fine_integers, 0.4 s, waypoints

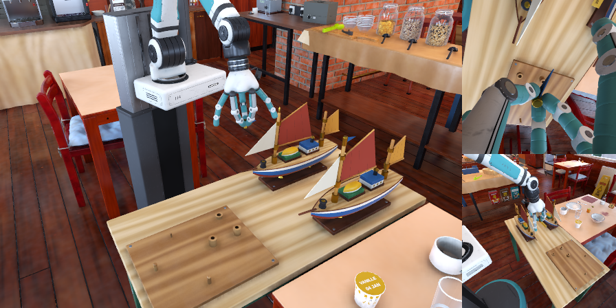R 539 -85 280, 23 -6 -97, 69 -69 21, 7, tips 0 -12 146, 89 -29 145, 6 8 146, -8 10 146, -89 -29 145. Base. Camera 1147 -763 713, -60 61 -51, 72 70 -2
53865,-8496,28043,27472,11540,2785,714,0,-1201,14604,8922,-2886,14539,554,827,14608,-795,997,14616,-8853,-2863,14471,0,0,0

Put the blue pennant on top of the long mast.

54895,844,31122,27862,11709,1596,0,0,-35,13925,8889,-2864,14555,-7,94,14101,-226,39,14012,-8865,-2857,14463,0,3,0
